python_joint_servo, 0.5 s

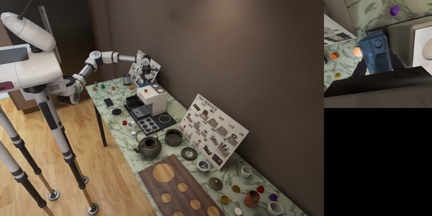R joints -45 108 94 83 72 87 -37, 817 31 172, 1 -1 -100, 0 -100 1, 58. Torso joints 668. Base. Camera 193 -1096 964, 45 64 -62, 84 -54 4
arm.servo_j([-0.794, 1.882, 1.645, 1.451, 1.256, 1.523, -0.638])
arm.gripper.move(0.058)
torso.move(0.668)
base.move(0.000, 0.000, 0.000)

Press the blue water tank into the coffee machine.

arm.servo_j([-0.797, 1.882, 1.646, 1.470, 1.262, 1.511, -0.653])
arm.gripper.move(0.046)
